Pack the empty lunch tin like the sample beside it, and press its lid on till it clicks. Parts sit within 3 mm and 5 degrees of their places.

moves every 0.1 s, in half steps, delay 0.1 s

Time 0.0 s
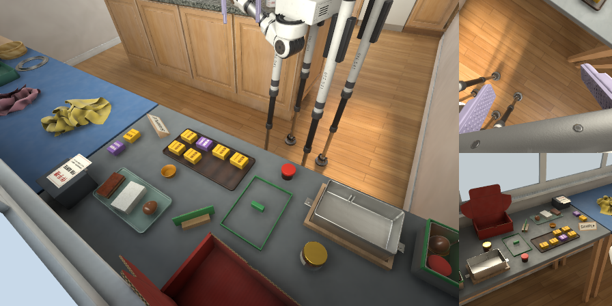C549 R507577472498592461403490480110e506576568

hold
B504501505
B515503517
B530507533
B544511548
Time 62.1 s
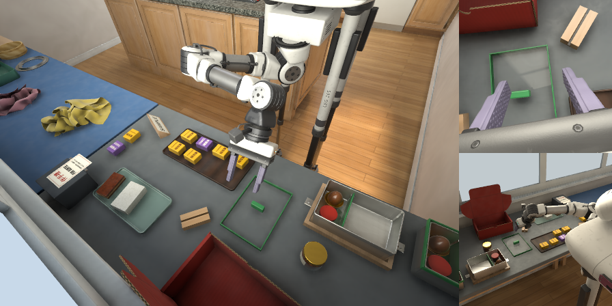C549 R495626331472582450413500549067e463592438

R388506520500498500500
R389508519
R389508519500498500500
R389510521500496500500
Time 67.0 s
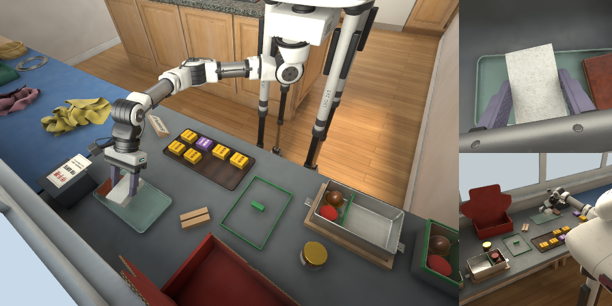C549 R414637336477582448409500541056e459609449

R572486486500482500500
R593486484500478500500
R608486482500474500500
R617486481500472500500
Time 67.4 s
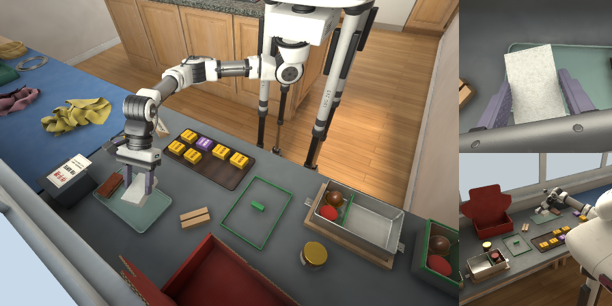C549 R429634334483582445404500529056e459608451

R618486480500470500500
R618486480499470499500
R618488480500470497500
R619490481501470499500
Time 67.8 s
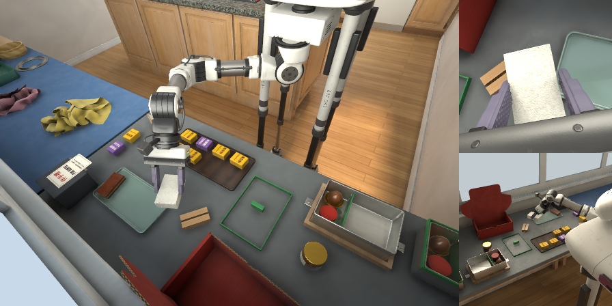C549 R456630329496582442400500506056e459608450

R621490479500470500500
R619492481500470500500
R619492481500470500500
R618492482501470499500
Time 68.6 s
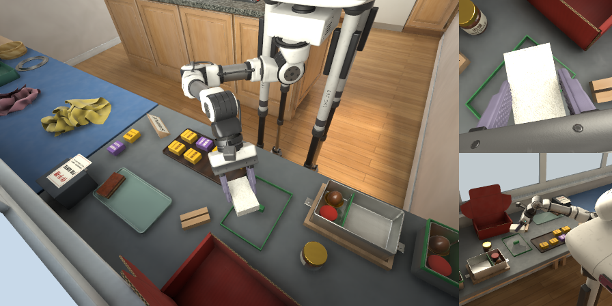C549 R506627322520582446406500465056e462606432

R618498482500470500500
R618500482501470499500
R618498482501470499500
R618498482500470500500
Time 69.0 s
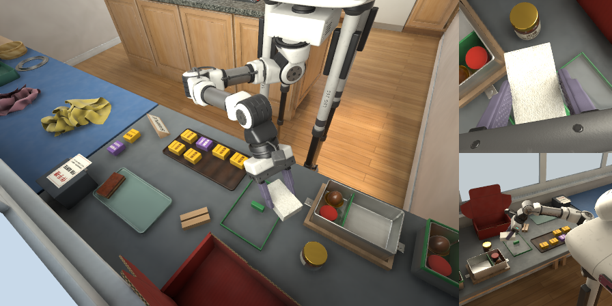C549 R528627319530582451415500448056e466606421

R618500485500472500500
R618502485499472499500
R617504484499470499500
R612504483500472500500
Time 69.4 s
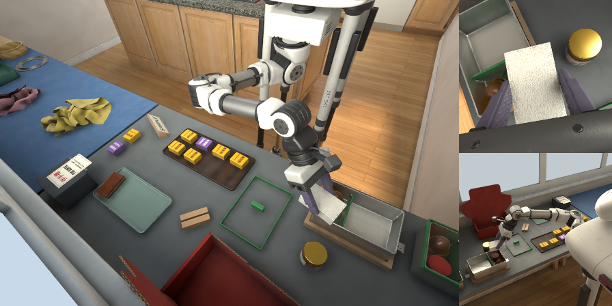C549 R556628316541582460430500429056e476605402

R605504485500474500500
R584502490499480499500
R558502493499486499500
R530500497500492500500
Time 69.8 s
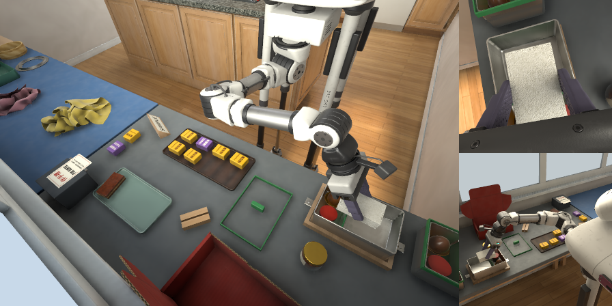C549 R576628313547582467443500418056e485604391

hold
hold
R497500500
hold
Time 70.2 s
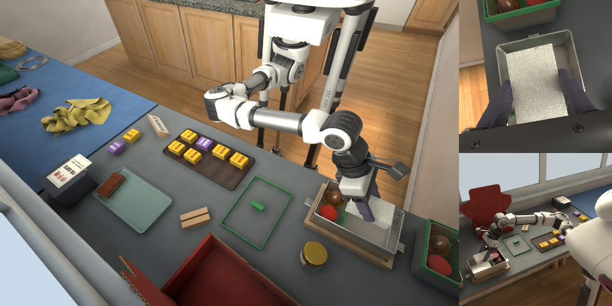C549 R578629313547582468445500417056e486604390

hold
R515510489
R527522479
R527536479
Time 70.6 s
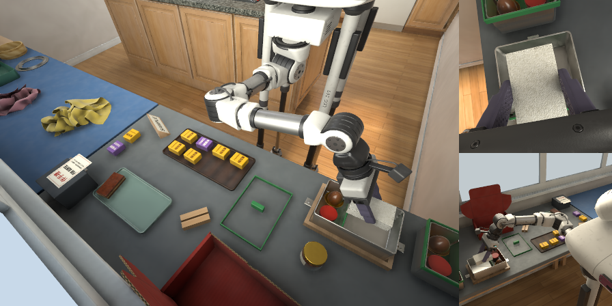C549 R581631311548582469445500417056e488605388

R515542486499502499500
R505546497
R500546500
R500542500
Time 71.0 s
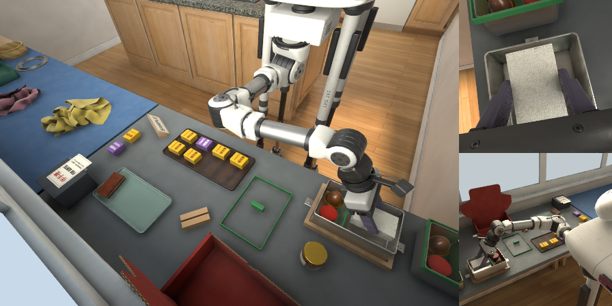C549 R583640309548582468444500417056e489610387

R500532500
R500516500
hold
hold
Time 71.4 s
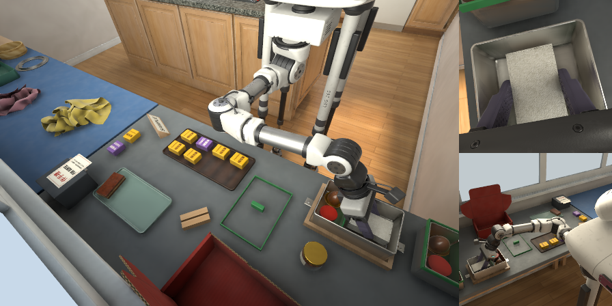C549 R583645309548582468444500417056e488612388

hold
R500504500e501508499
R500508500e500508497
R499510501e501506499
R499508501501500501506e500504500
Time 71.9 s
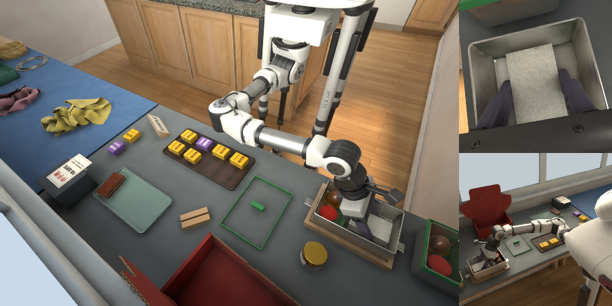C549 R583646309548582468444500417056e488613387

hold
R500502500500500500500
hold
R500500500
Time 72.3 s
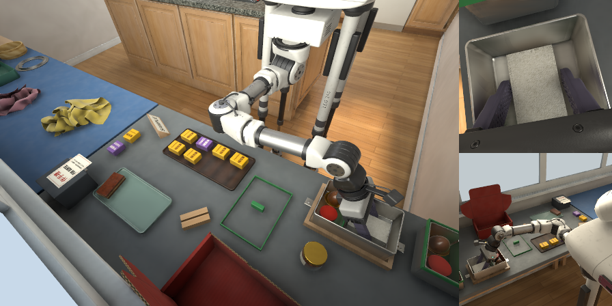C549 R583647309547582468444500417062e489614387

hold
hold
R500500500500500500497
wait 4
R500500500500500500497
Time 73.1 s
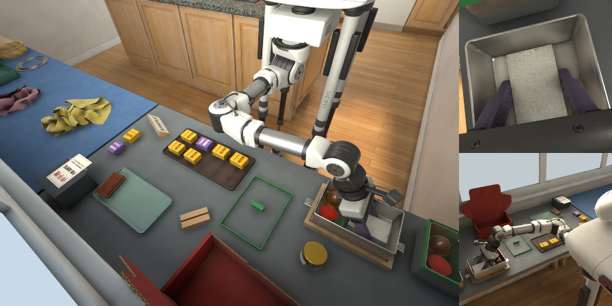C549 R583647309547582468444500417059e489614387

hold
R500500500500500500497
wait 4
R501496499
R503494497
R503496497
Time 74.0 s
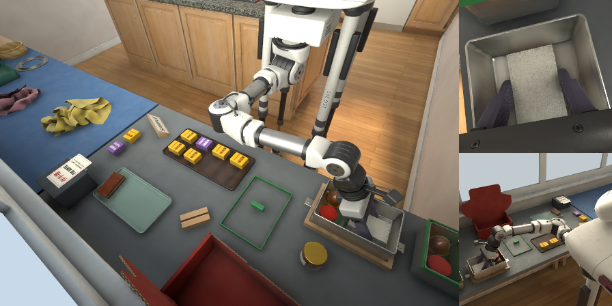C549 R583646309547582468444500417056e489613387

R501502499
hold
R500502500500502500507
hold
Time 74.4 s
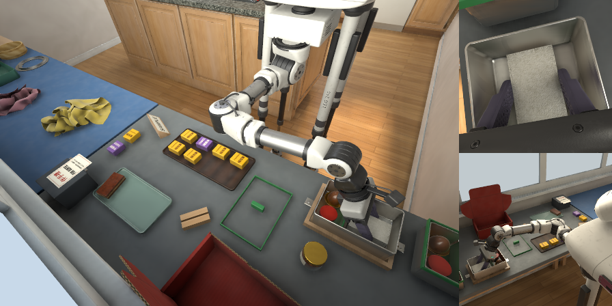C549 R583647308547582468444500417056e489613387

R500500500500500500500
hold
hold
hold
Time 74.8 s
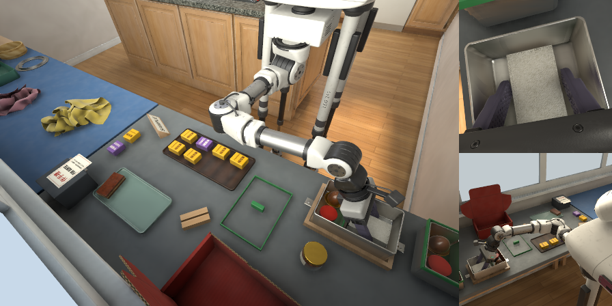C549 R583647308547582468444500417063e489613387

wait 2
R499478501
R497454503
R497436503
R495436503500500500497
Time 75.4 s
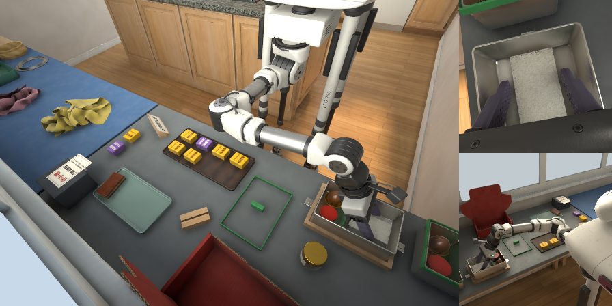C549 R583641309547582468444500417063e489609387

R482442505500502500500
R468452509500506500500
R461470511500508500497
R454488512500510500500
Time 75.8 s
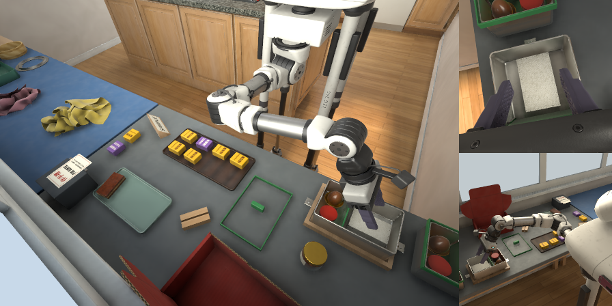C549 R579630310546582467442500418060e488605389

R434496516500514500497
R413496522500518500500
R399494525500522500500
R392494527501524499500
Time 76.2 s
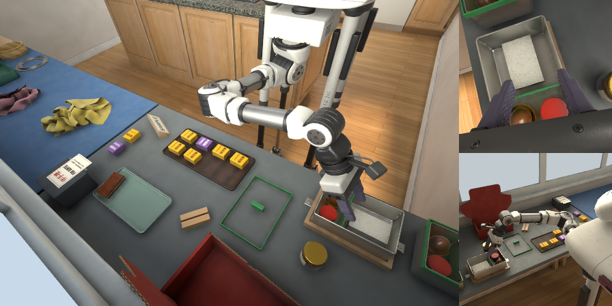C549 R566628313543582462434500425054e480604398

R390494530500524500500
R388496529500524500500e457510574
R388496529501524501500
R388498529500524500500
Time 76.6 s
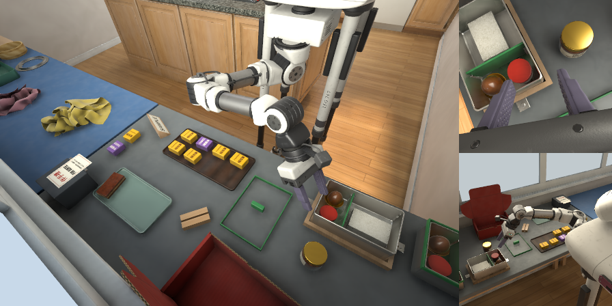C549 R543627319536582455422500437054e469605414

R390498530500524500500
R388498529500524500500
R388500529501524501500
R387500530501524501500
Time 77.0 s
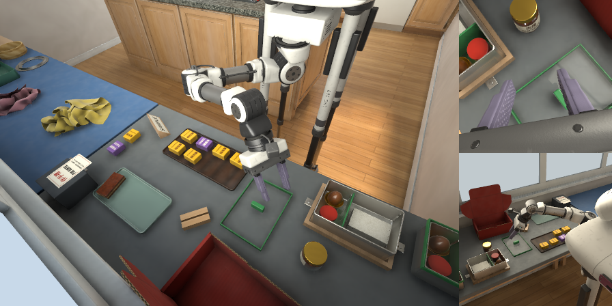C549 R517626325527582449411500454054e462607434

R388500531500524500500
R388502531500524500500
R387502530500524500500
R388502529501524501500
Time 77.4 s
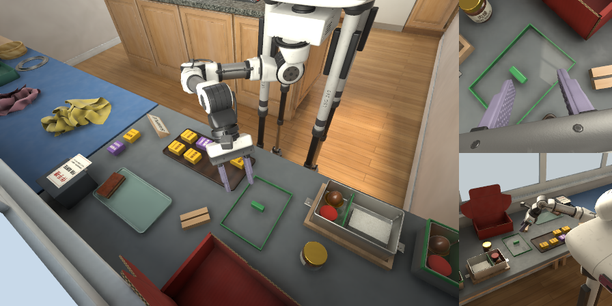C549 R493627332517582445405500470054e459608447

R390502530501524501500
R388504531500524500500
R386504532500524500500e501510538
R387506530500524500500e500512533
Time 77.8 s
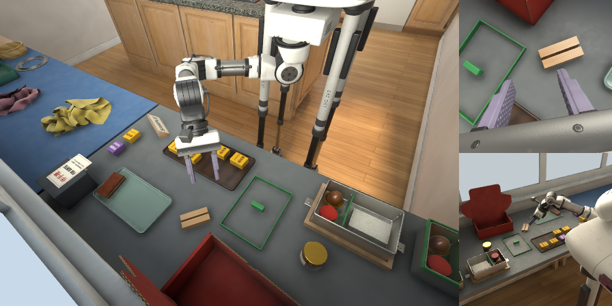C549 R470627338508582443401500487054e459610457

R390506530500524500500
R390504533500524500500
R389510534501524501500
R388508531501524501500
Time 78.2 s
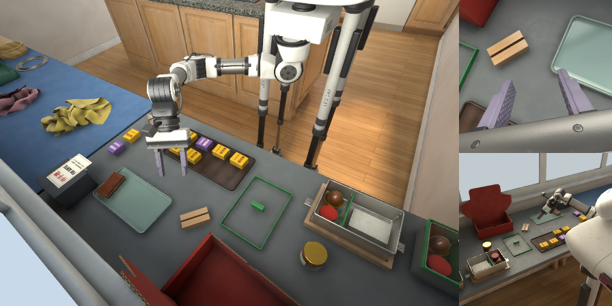C549 R446628344498582443400501504054e459611462

R388508531499524501500
R388508531499524501500
R388510531500524500500
R390508530501524501500
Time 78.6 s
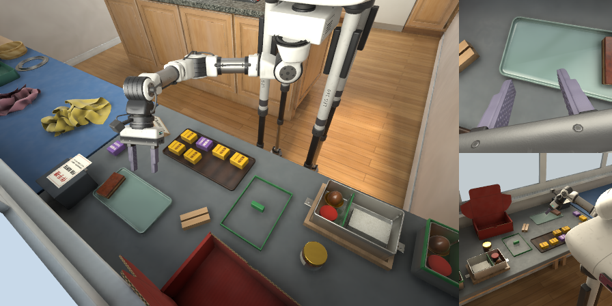C549 R426630350490582443402500519054e460610464

R394508531500524503500
R401508529499522501500
R422508524500518500500
R446506516501512501500
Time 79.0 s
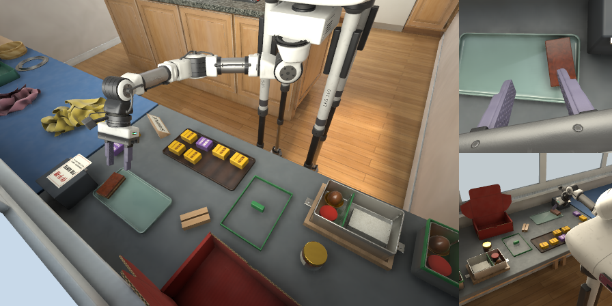C549 R401632356480582446407501536054e459609461

R473504506501506501500
R490502502
hold
hold
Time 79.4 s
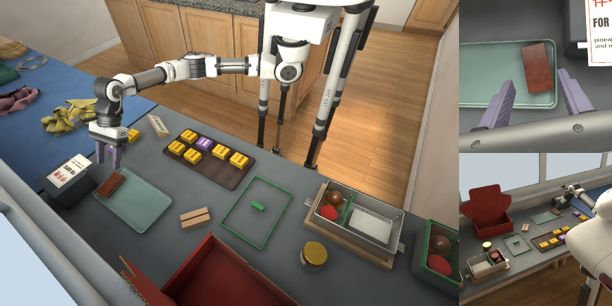C549 R396633358477582448408500540054e459609460

R494518486
R487538472499502501500
R488550468
R489548474
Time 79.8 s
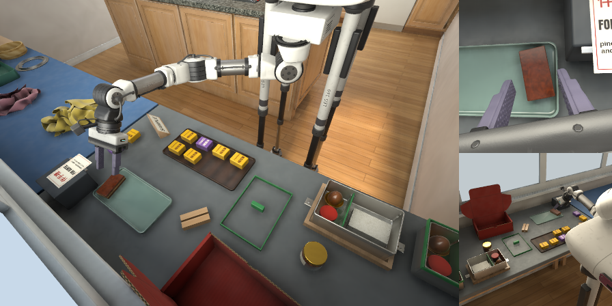C549 R394639353477582448409500541054e459611456

R491542484
R494536486
R497524492
R498516493
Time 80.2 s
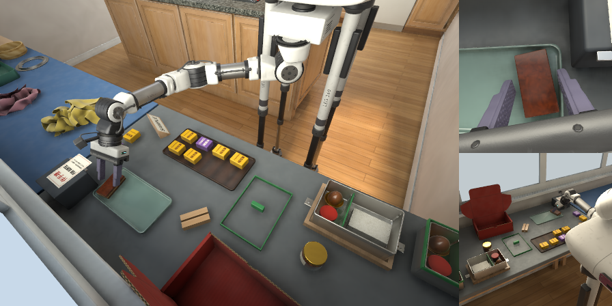C549 R393647350476582448409500541054e459615453

R500508497
hold
hold
R500500500500500500497
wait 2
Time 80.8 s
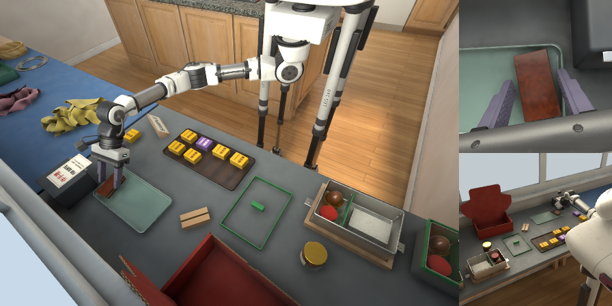C549 R393648350476582447409500541054e459615453

hold
R500500500500500500497
hold
R500500500500500500497
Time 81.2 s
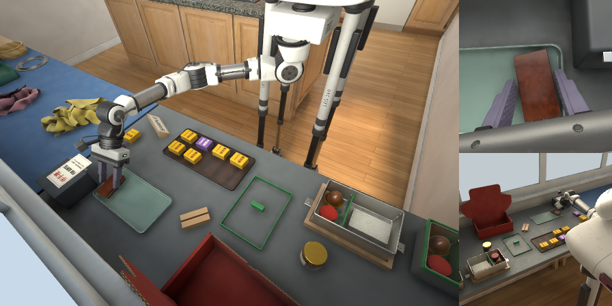C549 R393648350476582447409500541048e459615453

hold
R500500500500500500497
hold
R500500500500500500497
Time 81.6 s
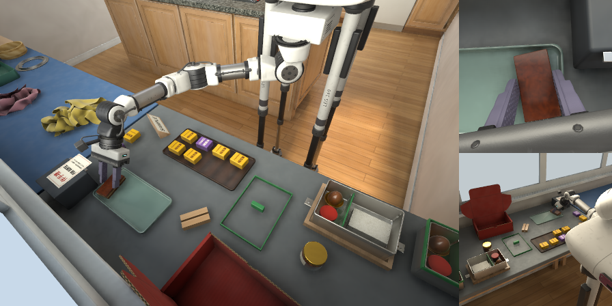C549 R393648350476582447409500541042e459615453

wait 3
R500480500
R500458500
R500444500500500500497
R503442500
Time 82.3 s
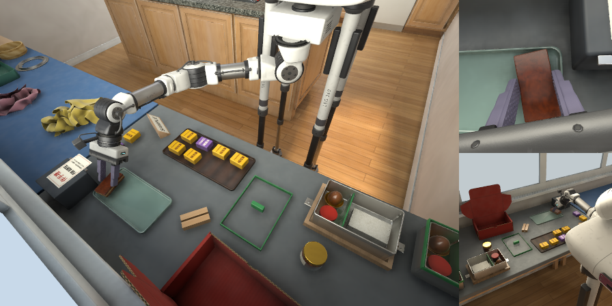C549 R393642350476582448409500541042e459612452

R515450498500496500500
R531460493500492500500
R545476489500490500500e499500507
R556486486500488500500
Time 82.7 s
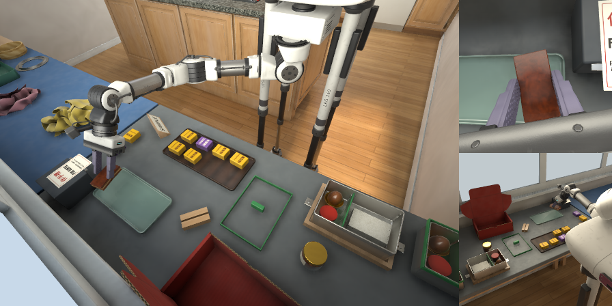C549 R396634349478582447408500538041e459608452

R577492480500484500500
R599488476500478500500
R612488474499476499500
R616488473500474497500
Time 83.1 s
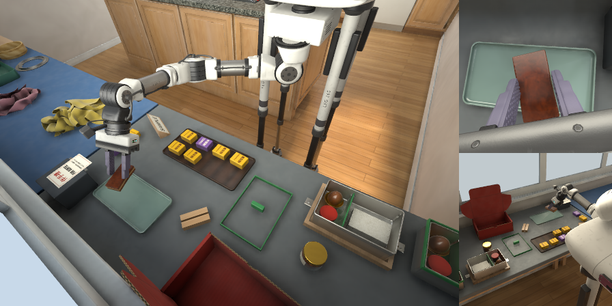C549 R414630345485582444403499525041e459610457

R616490473501474499500
R618490474500474500500
R618490474500474500500
R618490474499474499500
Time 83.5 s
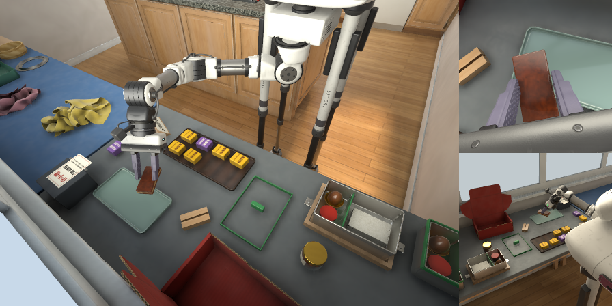C549 R439628340495582443400499507041e459610457

R617490471500474497500
R619492472501474499500
R618494474500474500500
R616494475500474500500
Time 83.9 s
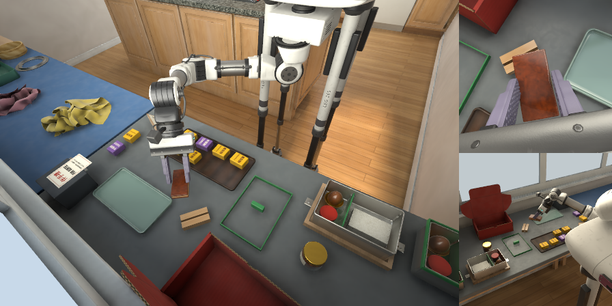C549 R460627335505582443400500491041e459609454

R618494474500474500500
R618494474500474500500
R618496474499474499500e504504450
R618496474500474497500
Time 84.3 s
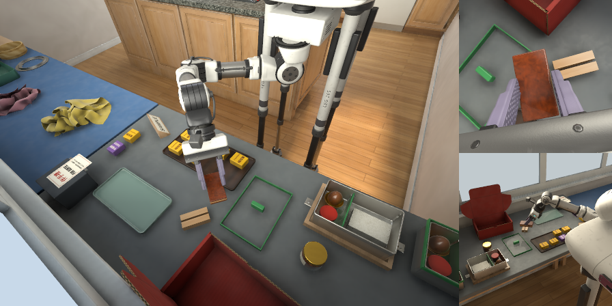C549 R488625330516582445405499470041e460608443

R618496474501474499500
R616496475500476500500
R618498477500476500500
R616500475500474500500
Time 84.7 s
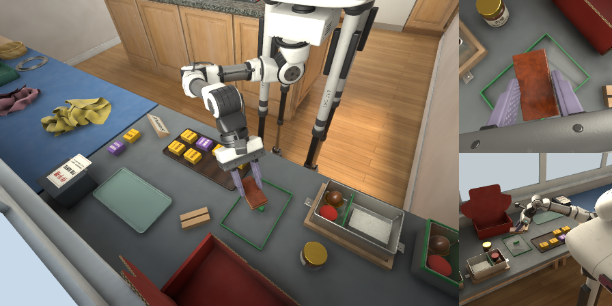C549 R513625325526582449411500454041e463606430

R616500475500474500500
R616502475499474499500
R618502477499474499500
R616502475500474500500
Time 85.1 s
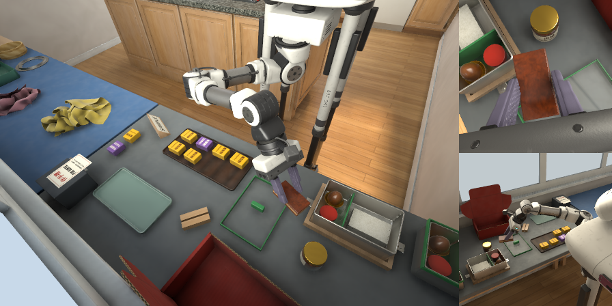C549 R534625320534582454420500440041e467605419

R616502475500474500500
R615504477500476500500
R614504478500476500500
R607504480500476500500
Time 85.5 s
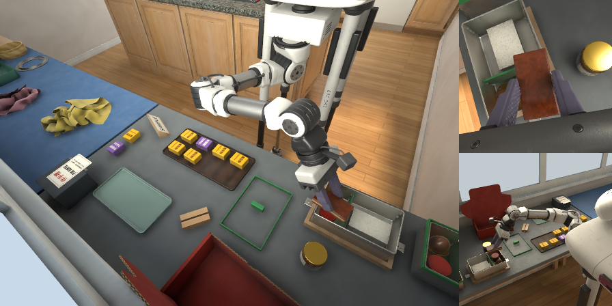C549 R561626315543582462434500425041e479603399

R584504484499482499500e547506445
R556502489499488499500e533508463
R527500494
R510498498
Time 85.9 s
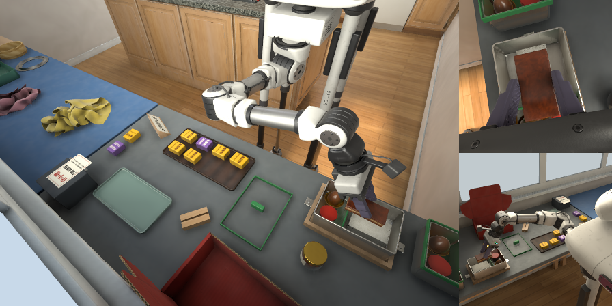C549 R576627312547582467443500418041e486604391

hold
hold
R511512494
R522526485
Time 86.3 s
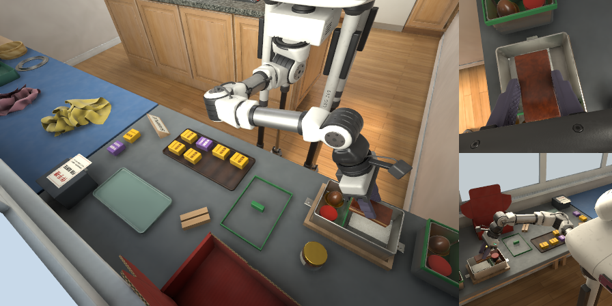C549 R578627312547582467444500417041e487604390

R525540485
R516544491
R507536495
R503528497
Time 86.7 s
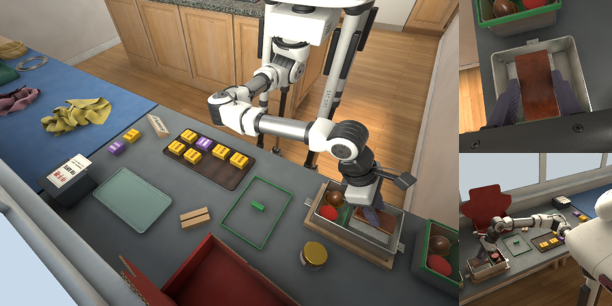C549 R582635309547582468444500417041e489608387

R500516500
hold
hold
hold
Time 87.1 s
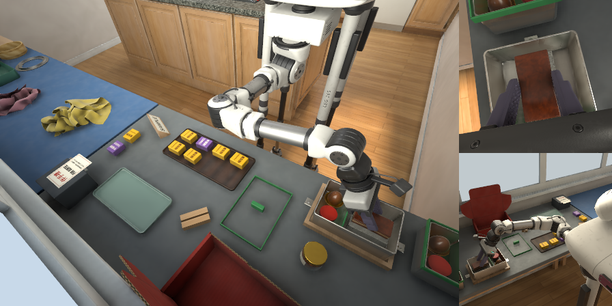C549 R582638309547582468444500417041e489609387

R500504500
R501508499
R501510499
R500510500500498500508
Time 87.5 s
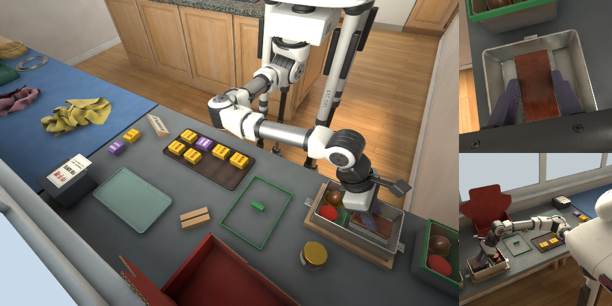C549 R582639309547582467444500417041e489609387

hold
hold
hold
hold
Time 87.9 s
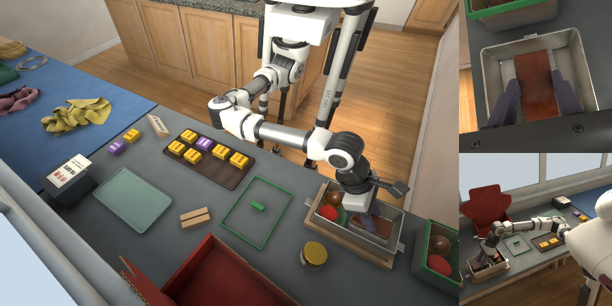C549 R582640309548582468444500417049e489610387

hold
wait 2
R499476501
R497452503
R493436505
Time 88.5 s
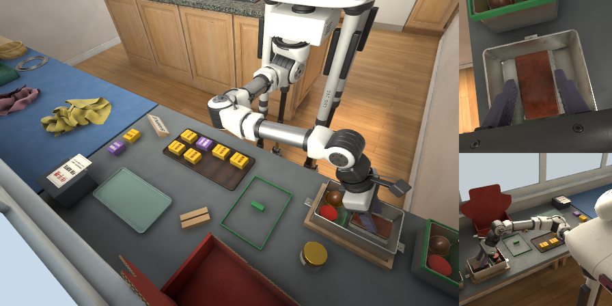C549 R582637309548582468444500417049e489609387

R486436506501500499497
R475452507
R465470509
R450484511500500500497
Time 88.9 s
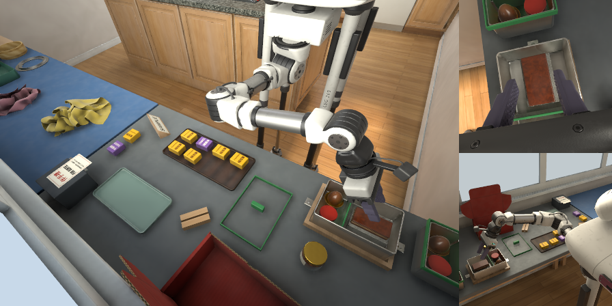C549 R577625311548582468444500417046e487603390

R436490515
R415494520500500500497
R399496525
R390500527500502500497
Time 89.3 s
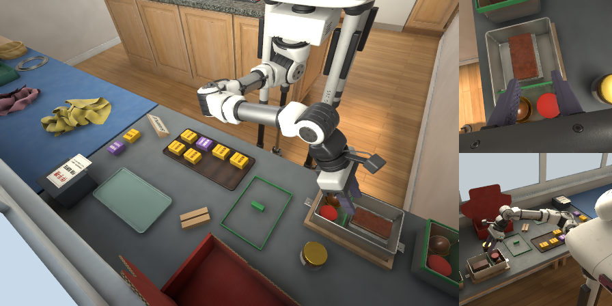C549 R560623315548582468444500417040e478605400

R390504527
R388508526501500501497e461530562
R390514527
R390518527501500501497
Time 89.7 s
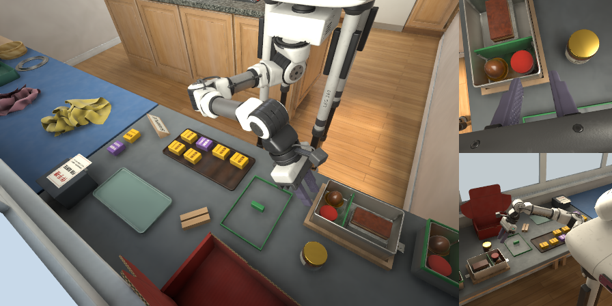C549 R540624320548582468444500417034e471609410

R391520526
R395524524500500500497
R404526524
R423522520
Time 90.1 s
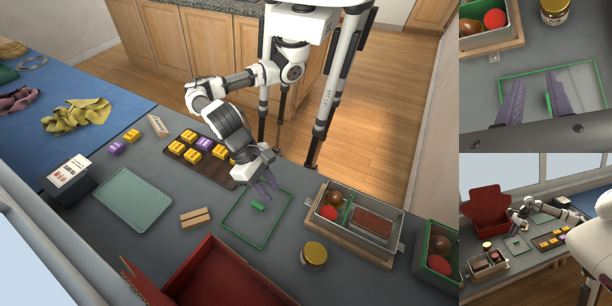C549 R518629325548582467444500417028e465615422

R447516514
R473508506
hold
R500500500
